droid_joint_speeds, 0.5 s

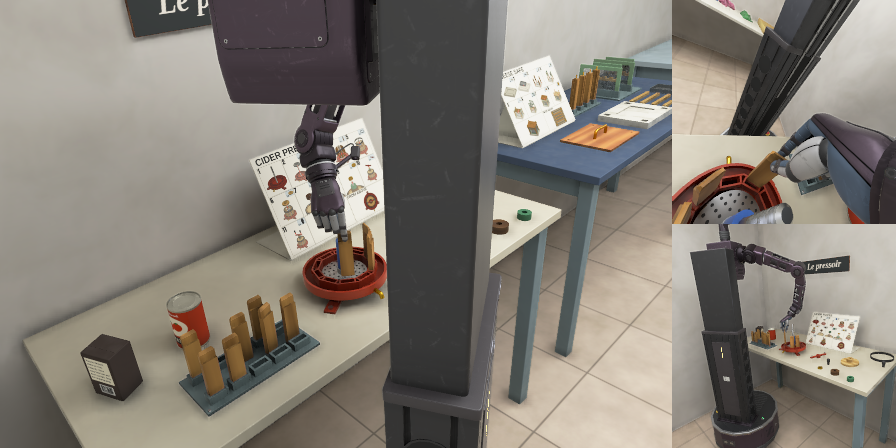R joints 31 70 -100 86 124 -46 -128, 149 -326 158, -17 -2 -98, -39 92 5, 0, tips 13 32 105, 13 47 106, 6 36 58, -8 35 51, -18 34 46. Torso joints 867. Base. Camera -186 537 670, 33 -82 -47, -94 -34 -8

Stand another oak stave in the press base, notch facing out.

[-0.02, -0.02, 0.01, -0.04, 0.01, 0.00, -0.02, 1.00, 0.000, 0.000, 0.000, 0.000, 0.000, 0.000, 0.000, 0.000, 0.000, 0.000, 0.000, 0.000, 0.000, 0.000, 0.000, 0.000, 0.000, 0.000, 0.000]
